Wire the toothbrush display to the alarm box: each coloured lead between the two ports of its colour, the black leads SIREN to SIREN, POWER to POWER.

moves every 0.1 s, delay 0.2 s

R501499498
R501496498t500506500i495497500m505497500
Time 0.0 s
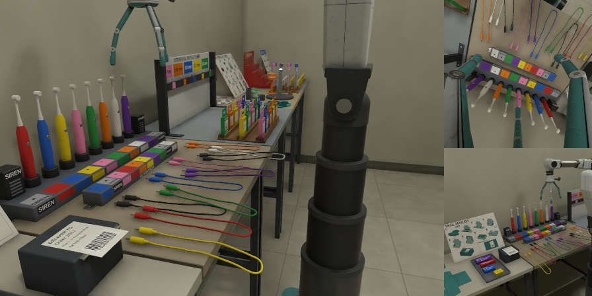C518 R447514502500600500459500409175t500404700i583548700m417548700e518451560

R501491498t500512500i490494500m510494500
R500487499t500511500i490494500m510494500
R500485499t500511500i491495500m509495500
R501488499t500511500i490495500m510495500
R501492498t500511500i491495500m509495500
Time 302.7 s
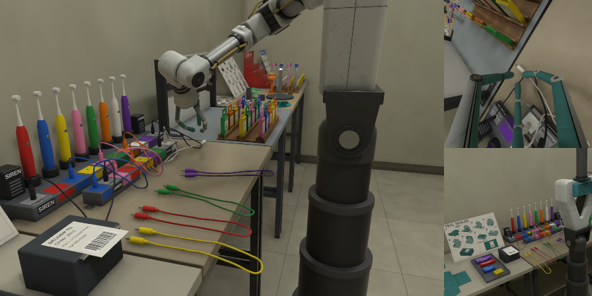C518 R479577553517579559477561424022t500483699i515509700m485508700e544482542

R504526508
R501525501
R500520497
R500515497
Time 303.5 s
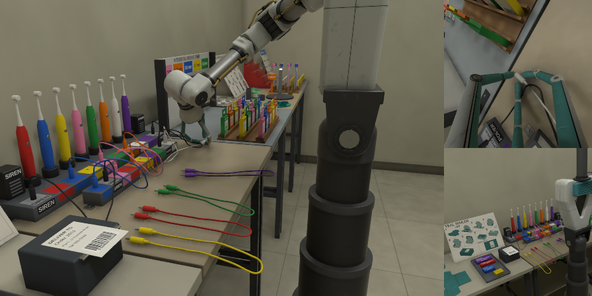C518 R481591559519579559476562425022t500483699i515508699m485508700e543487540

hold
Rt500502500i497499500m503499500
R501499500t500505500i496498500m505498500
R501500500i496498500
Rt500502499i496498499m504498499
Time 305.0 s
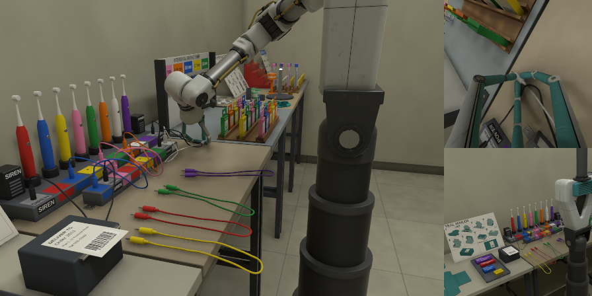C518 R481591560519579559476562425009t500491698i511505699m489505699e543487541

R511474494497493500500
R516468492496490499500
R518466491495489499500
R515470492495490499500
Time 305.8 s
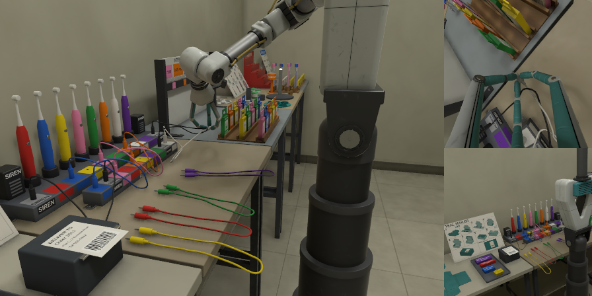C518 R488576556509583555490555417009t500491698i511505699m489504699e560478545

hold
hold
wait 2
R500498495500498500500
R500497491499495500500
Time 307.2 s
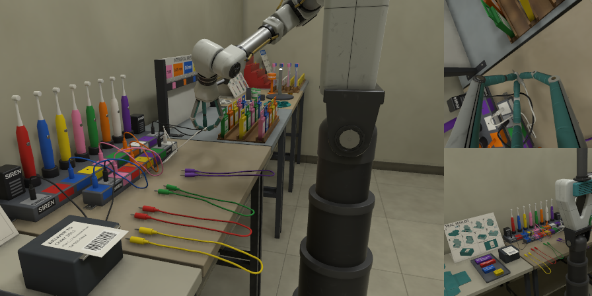C518 R484573539489587549521550416009t500491698i510505699m488503699e566476546

R493496466498476501500
R491499468500476502500
R489500470502477504500
R488501472502477504500
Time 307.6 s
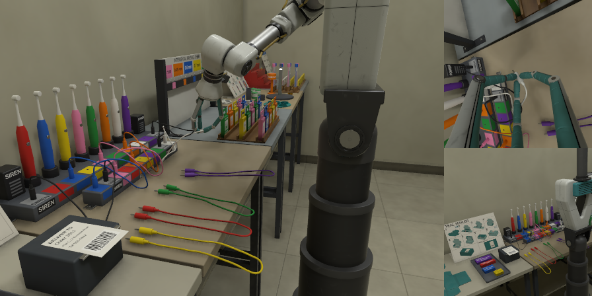C518 R481572527475588541543548424009t500491698i510505699m489503699e569476546

R487501473503477505500
R488502474503477505500
R488502474503477505500
R488503474503477505500
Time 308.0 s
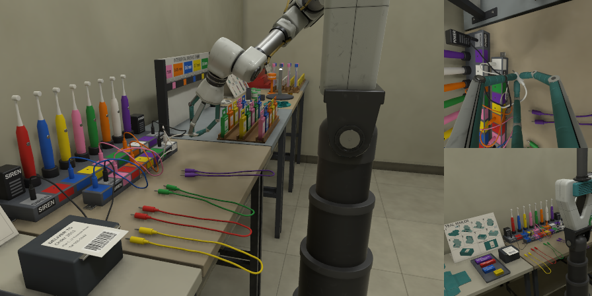C518 R475572518460585535560553440009t500491698i510505699m489503699e569477545

R486503475504477505500
R483504477504478505500
R477506483504481504500e491501500
R471509491503485504500
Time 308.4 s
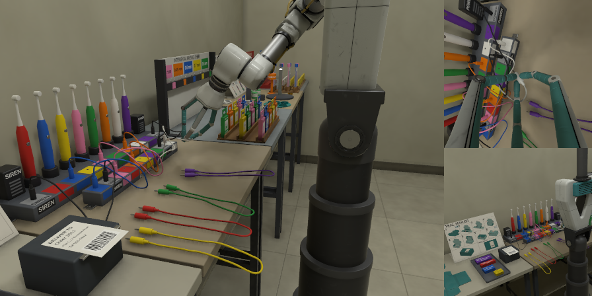C518 R470574509447581526570559460009t500491698i510505699m489503699e569479545

R466511498503489503500
R466512502502492503500
R471510503502494502500
R478507502502496502500
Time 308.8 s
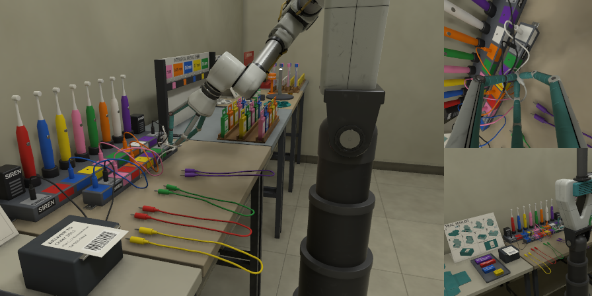C518 R458578507440578520573563474009t500491698i510505699m489503699e562481545

R487504500
hold
hold
hold
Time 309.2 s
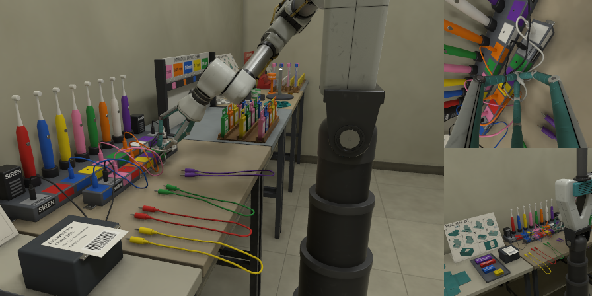C518 R452580507439576519573564477009t500491698i510505699m489503699e558482544

hold
R499498495t500503499i491496497m510498497
R498498491t500507498i486493495m515495495
R497498487t500508497i485493494m516494494
R496499486i485493494
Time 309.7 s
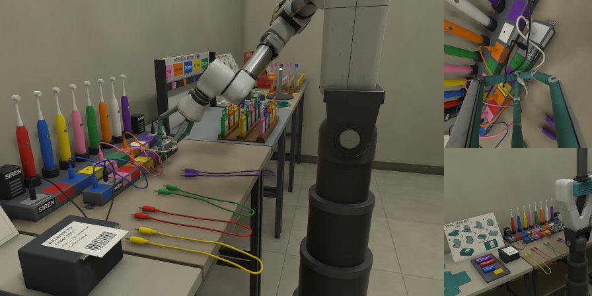C518 R452580507438576519573565477008t500492697i510504699m489503699e557483544

R495502490t500505499i486494495m514495495
R495504495t500504499i487494495m513496495
R497506499t500501501i489497497m511498497
R499505500t500500501i491498497m509498497
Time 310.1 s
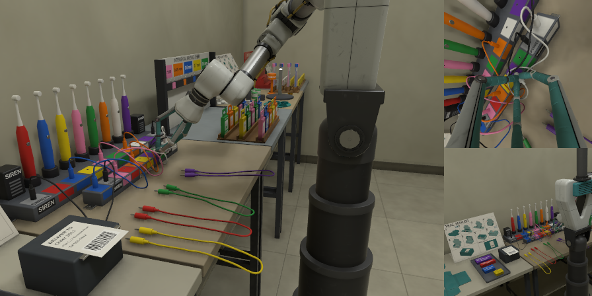C518 R450580503438576519573565477002t500496696i509502698m491501698e554485543

R501504499t500497501i494499498m506500498
R501504498t500492502i500503500m500504500
R502504498t500489502i505506501m496507501
R502504499t500491502i505507502m495508502
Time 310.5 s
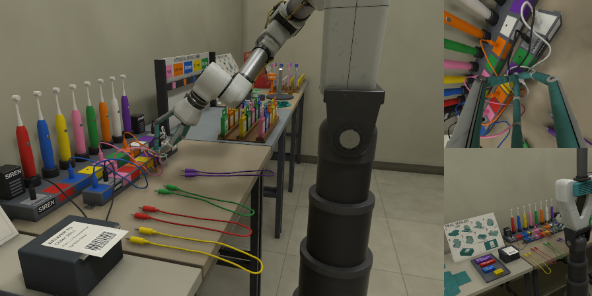C518 R450582503438576519573565477003t500494697i509502698m491501698e554485543

R503505499501500505500t500494501i504507502m495507502
R503504499503499510500i502502501
R505504498505499514500m499500500
R504503498505500514500i500499499m501499499
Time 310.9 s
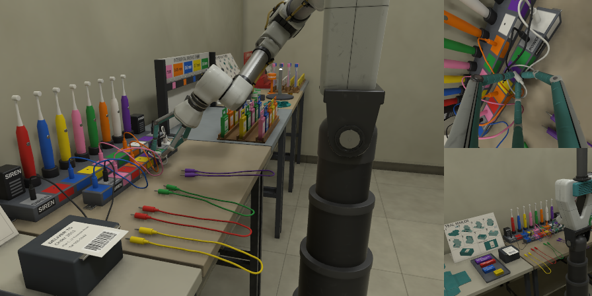C518 R450583503436574520571567478021t500482700i514509700m486509700e555487543

R502502498503500510500t500501500
R501500497
Rt500502499
Ri499499500m502499500
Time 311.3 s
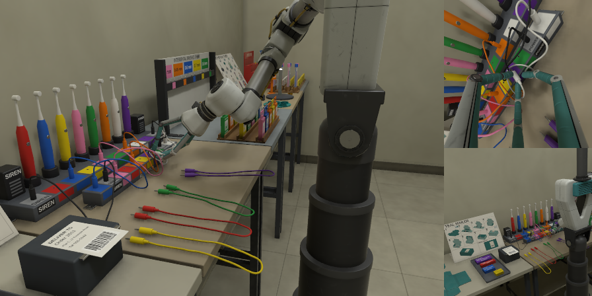C518 R450584503426564523561577481021t500481700i514508699m486508699e556491542

Rt500501500i497498501m503498501
Rm503498500
Rt500502499i499499499
Rt500508498i493496497m507496497
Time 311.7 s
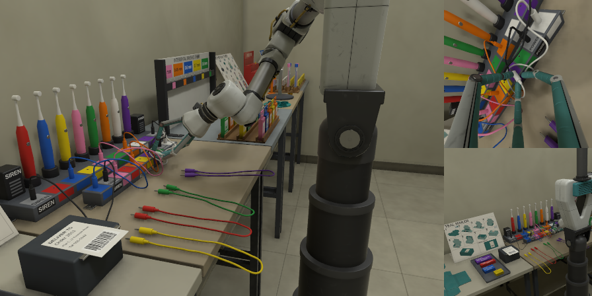C518 R450584503426563523560578481018t500482700i512507700m488507700e557491542

Rt500509498i492496497m509495497
Ri494496498m507496497
Rt500508498i492496497m508496497
R500499499t500509497i491495496m509495496
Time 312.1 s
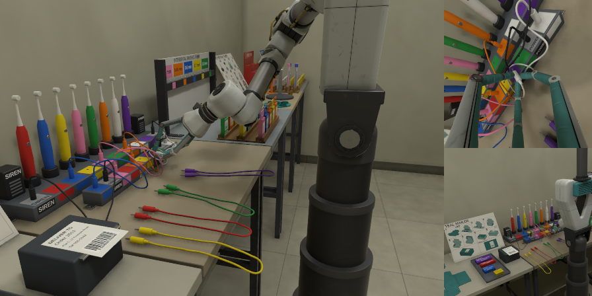C518 R450584503426563523560578481012t500484699i510506699m491505699e557491542

Ri490494496
R500498499t500509497m510494496
R501494499
R504491498t500509497i490494496
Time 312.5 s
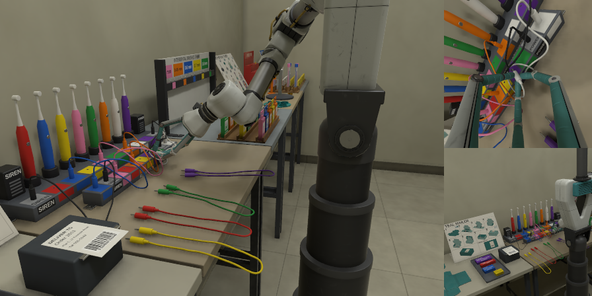C518 R450584503426563523560578481011t500485699i510506698m492505698e557491542

R512490496t500509497i489494496m510494496
R521490493
R526488492498502499500i489493496m511494496
R524482493495505497500t500509498
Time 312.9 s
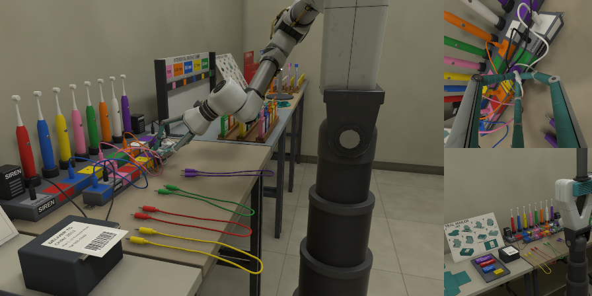C518 R452582502426563523560577481010t500487698i510506698m492504698e559490542

R514475498491509494500i488493495
R504469501488511491500t500509497m512493495
R498466504486513490500t500510497i487492495e504475505
R496465504486513490500
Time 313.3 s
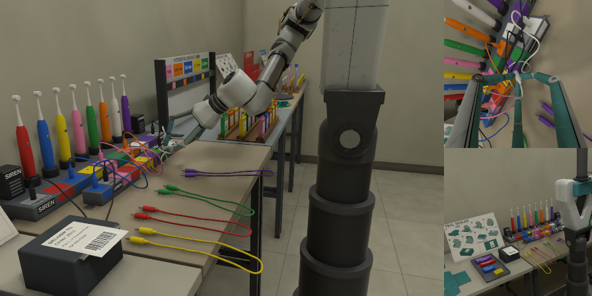C518 R459576501430568523562573472010t500487699i510506698m492505699e564485544

R497465504486513490500i486492495m513492495
R497465504486513489500
R496466506486514489500t500511496i486491494m514492494
R493469508486514489500
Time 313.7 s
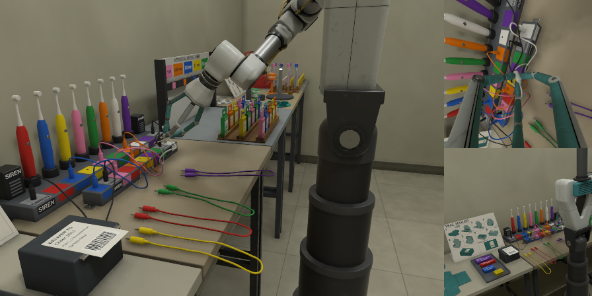C518 R459564503444581519564557448009t500487699i509506699m492504699e564478545

R487476513487515488500
R481483517488515488500
R475490521490516488500
R472494523491517488500
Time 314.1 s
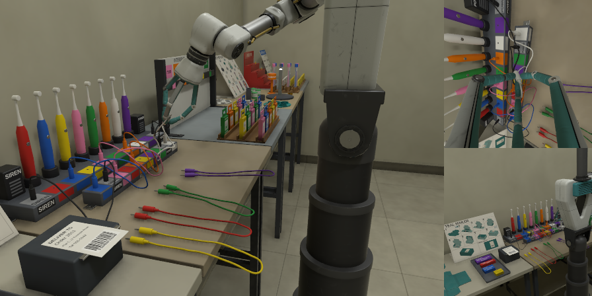C518 R456556507459590514560538430009t500488698i510506699m492504699e560472546

R471495525491517487500
R470495526491517488500
R470496526491516488500e461490492
R470497526492516488500e457493489
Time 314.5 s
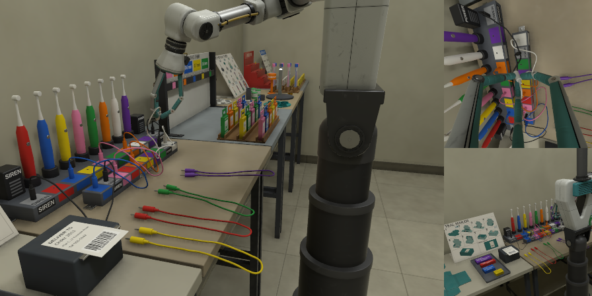C518 R448555515473596511550523417009t500488698i510506699m492504699e548470544

R466499527493516488500e454494486
R462504526494515489500
R459509525495513490500
R460512522497511492500
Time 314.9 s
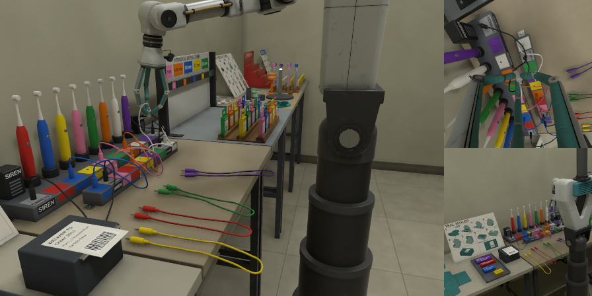C518 R436555526491600503533506406009t500488698i510506699m492504699e532468540

R469511516498508494500
R479507511499506497500
R490503506500503499500
hold
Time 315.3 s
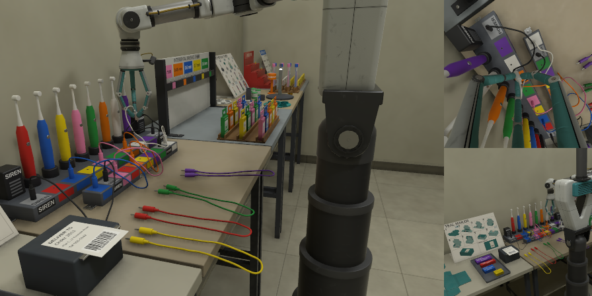C518 R425559531499600500524500403009t500488698i510506699m492504699e516470532

R500499500
hold
hold
R500503499
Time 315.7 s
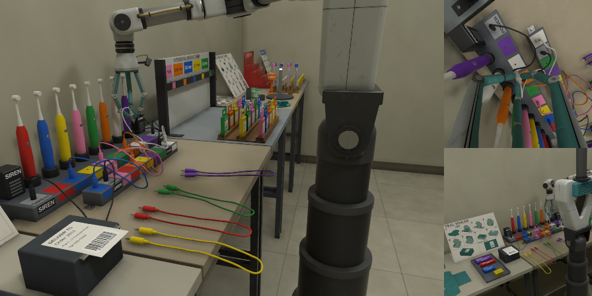C518 R423560533500600500522500403009t500488698i510506699m492504699e515470531

R500508500
R500517501
R499523502
R499527499
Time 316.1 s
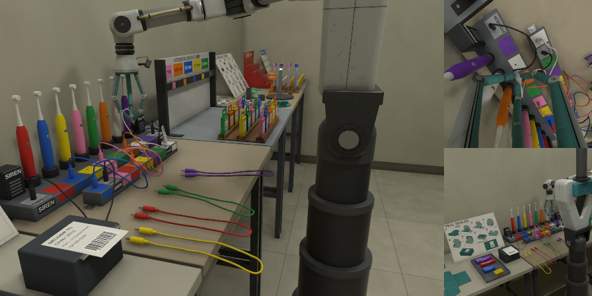C518 R423564533500600500522500402009t500488698i510506699m492504699e514472530

R499527496
R499521494501500500500e492509493
R499515494
R499507495
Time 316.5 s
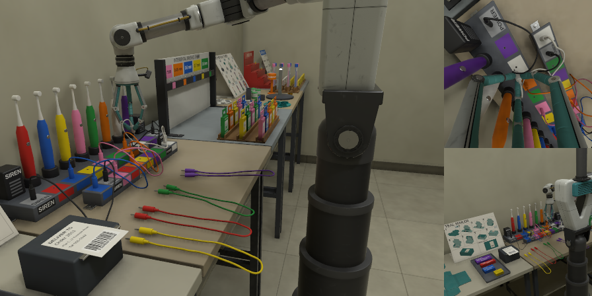C518 R423572533500600500522500403009t500488698i510506699m492504699e512476529

hold
hold
hold
R503500498t500510497i486492495m513493495
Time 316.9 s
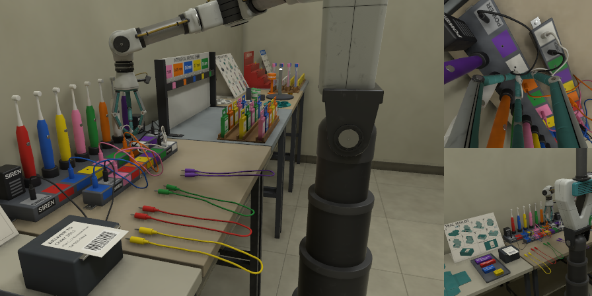C518 R422575532500600501522500403009t500488698i510506699m492504699e512477528

R503501497t500508497i488493495m511494495
R503505497499500500500t500508498i489493496m510494496
R502507498t500507498i490494496m509495496
R502508498i491494497m509495497
R501506499t500506498m508495497
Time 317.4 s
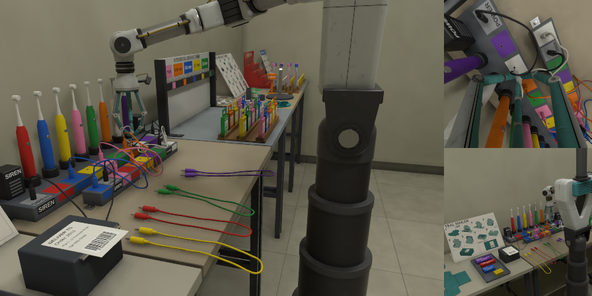C518 R423576531500600500522500403009t500487699i510506699m492504699e512478528

R502502502
R502499505m508495497
R502498508i492495497
R502497509
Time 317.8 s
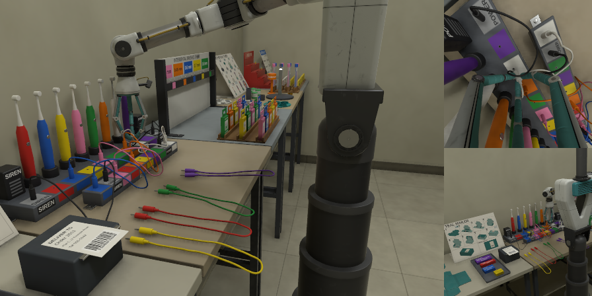C518 R423578532500600500522500403010t500487699i510506699m492504699e512479528

R503499509
R503499508m507496497
R503500506
hold
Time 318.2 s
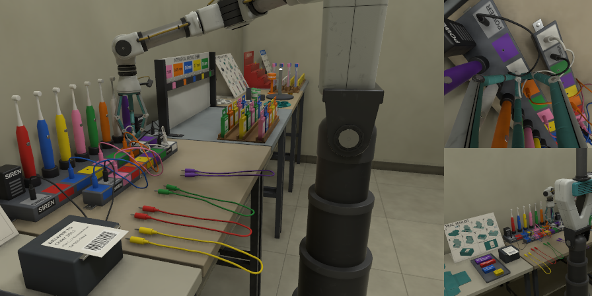C518 R423578535500600499522499403008t500488698i509507699m493504698e512479528

hold
hold
hold
R500500498t500507498i490493496m508496497
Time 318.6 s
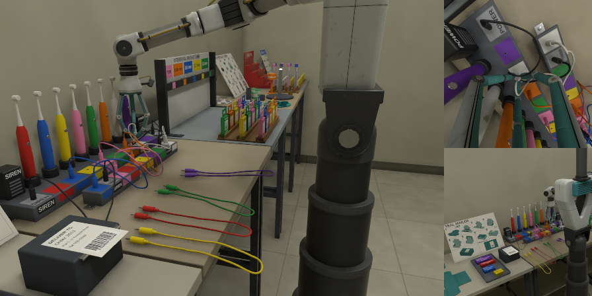C518 R424578536500600499522499403008t500488698i509507699m493503698e512479528

R500500496t500510497i486491494m512493495
R500501496
R501502497t500510496i486490494m512493495
R501504498
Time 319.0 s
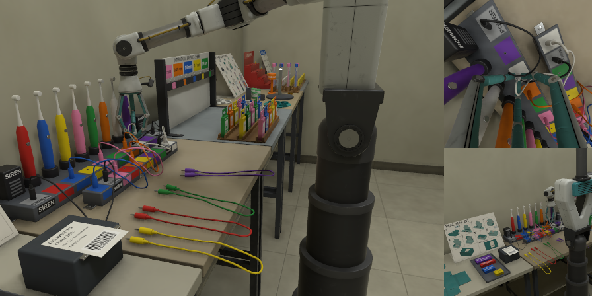C518 R424578536500600499522499403007t500488698i509507699m494503698e512479528

R502505498
R502505498
R502505498
hold
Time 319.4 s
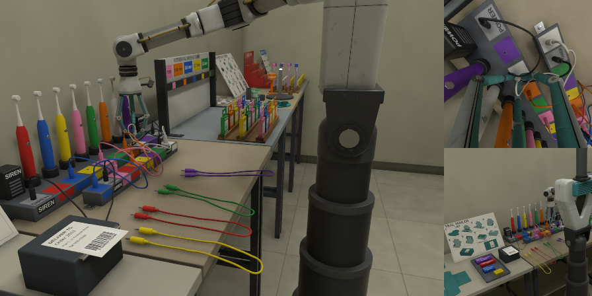C518 R424579536500600500522500403007t500488698i509506699m494503697e512479528

hold
hold
R502501499t500509497i488492495m510494496
R502499499t500504499i495496498m503499499
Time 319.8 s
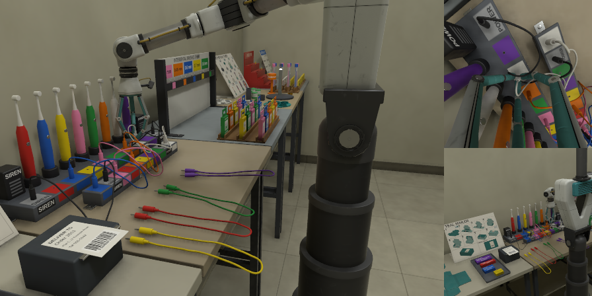C518 R424579536500600500522500403007t500488698i509507699m494503697e512480528

R501498500t500498501i502500500m495503501
Rt500496502i505501501m492505502
Rt500495501i505501501m492505502
R501497499m496503501
R501492498t500499500m499501500
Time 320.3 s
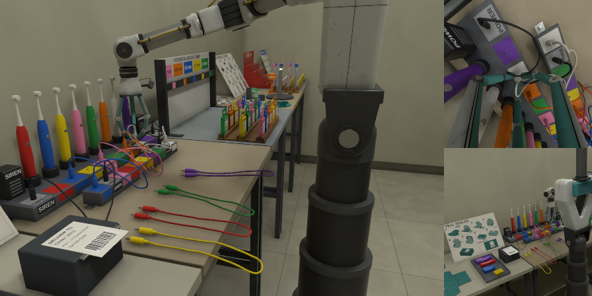C518 R424579536500600499522499403018t500484699i513508699m486508699e512480528

R501487499
R501485498
R501487498
R500491498
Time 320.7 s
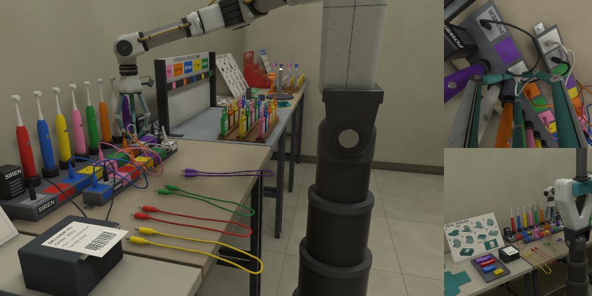C518 R424576536500600500522500403021t500483699i514508700m485509699e513478529

hold
hold
Rt500503500i497499500m502499500
Rt500505500i495497500m504497500
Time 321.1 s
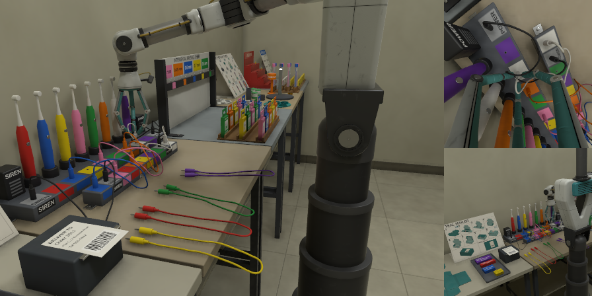C518 R424575536500600500522500403021t500484699i514508700m485509699e513478529

Rt500505500
Rt500505500i495497500m504497500
Rt500505500i495497500m504498500
Rt500501500i499500500m505498500
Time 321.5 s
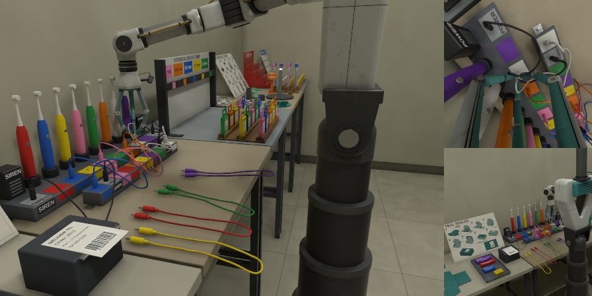C518 R424575536500600500522500403009t500490699i509505700m489506700e513477529

Rt500499500m505498500
Rm505497500
Rm505497500
Rm505497500
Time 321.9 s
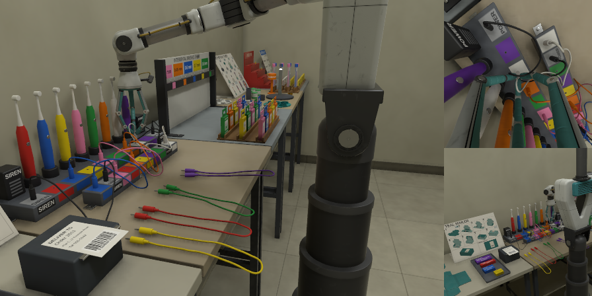C518 R424575536500600500522500403005t500490700i509506700m495503700e513477529

Rt500503499i496497498m503498498
R502498499t500508498i491494497m508495496
Rt500507498m507496496
Rt500507497i491494496m508495496
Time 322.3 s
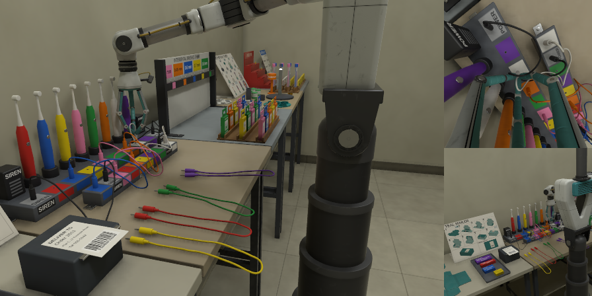C518 R424575536500600499522499403001t500491699i507505700m498501699e513477529

R501499499t500508497i490493496m510494496
R501502499
R501506499i490493496
R502510499t500507498i491494496m508495496e497504497
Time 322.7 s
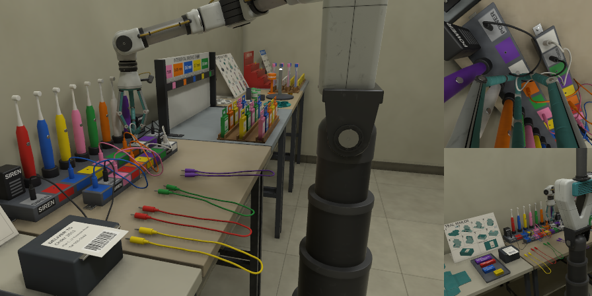C518 R424575536500600499522499403000t500492699i507505700m498501699e513478529

R502514499e498505497
R503517499
R503518499
R504518499
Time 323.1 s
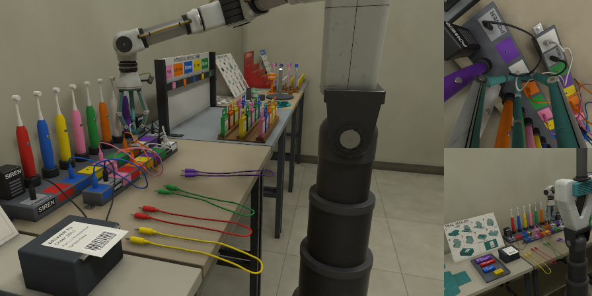C518 R424575536499600500522500403000t500491699i507505698m498501699e512478528

R504518500
R504518500
hold
R504514500
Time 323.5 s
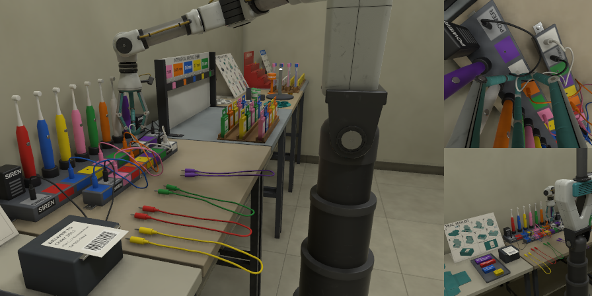C518 R424576535499600500522500403000t500491699i508505697m498501698e512478528

R503510501
R503508501
R503507501
hold
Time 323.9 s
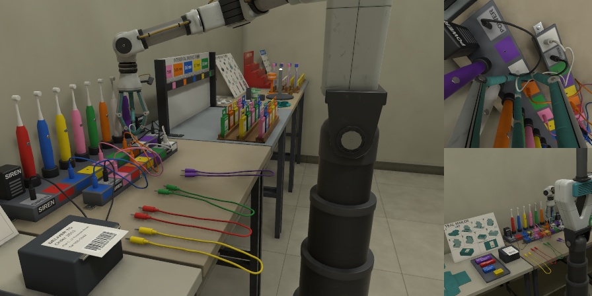C518 R423576536500600500522500403000t500492699i507505698m498501698e512478528

hold
R502504499
R501501498
hold
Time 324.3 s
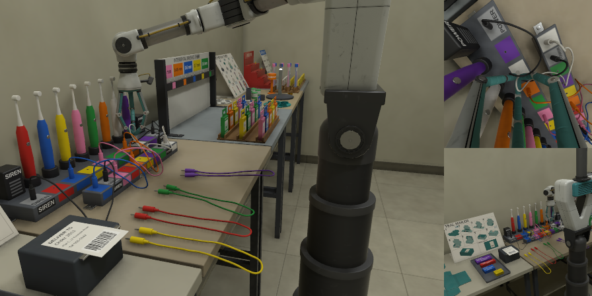C518 R423576536500600500522500403000t500492699i507505698m498501699e512478528

R501503498
R502509498
R503515498
R503518498
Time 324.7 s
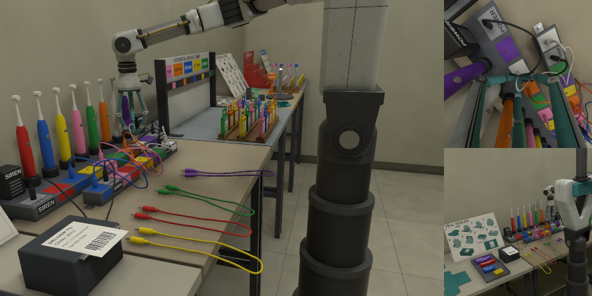C518 R423576536500600500522500402000t500492699i507505698m498501699e512478528

R503519498
R503518500
R506516500t500508497i489491496m508495498
Rt500509497i489490496m509495498
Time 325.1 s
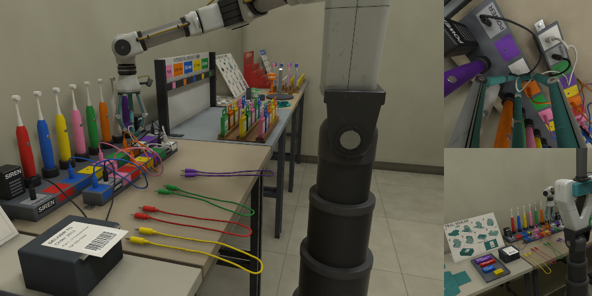C518 R422577535499600500522500403000t500492699i506507699m500500697e511479527

Rt500510497i488490495m510494497
R506510501t500511496i487489494m511494496
R506504501
R506502501
